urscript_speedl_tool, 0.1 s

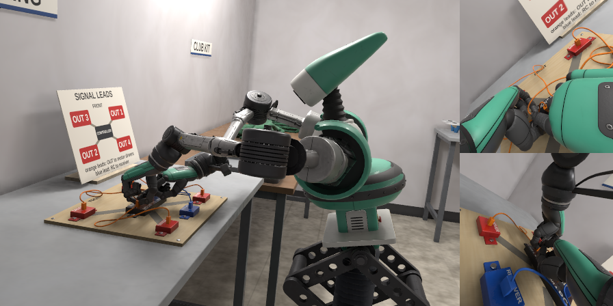R -160 398 1239, -37 91 -21, -79 -42 -44, 0, tips 26 83 88, 23 116 120, 6 43 74, -10 40 66, -21 39 59. L -216 388 1199, -3 100 0, 96 3 -27, 0, tips 17 -37 107, 18 -55 110, 7 -45 62, -10 -43 56, -22 -42 51. Base. Camera 419, 1 19 98, 100 -8 0

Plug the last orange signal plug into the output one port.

speedl(in_tool([0.000, 0.000, 0.000, 0.00, 0.00, 0.00]), a=5) # right
rq_move(255) # right
set_thumb([0.000, 0.000, 0.000]) # right
set_index([0.000, 0.000, 0.000]) # right
set_middle([0.000, 0.000, 0.000]) # right
set_ring([0.000, 0.000, 0.000]) # right
set_little([0.000, 0.000, 0.000]) # right
speedl(in_tool([-0.010, 0.000, 0.000, 0.00, 0.00, 0.00]), a=5) # left
rq_move(254) # left
set_thumb([0.000, 0.000, 0.000]) # left
set_index([0.000, 0.000, 0.000]) # left
set_middle([0.000, 0.000, 0.000]) # left
set_ring([0.000, 0.000, 0.000]) # left
set_little([0.000, 0.000, 0.000]) # left
set_base([0.000, 0.000, 0.00])
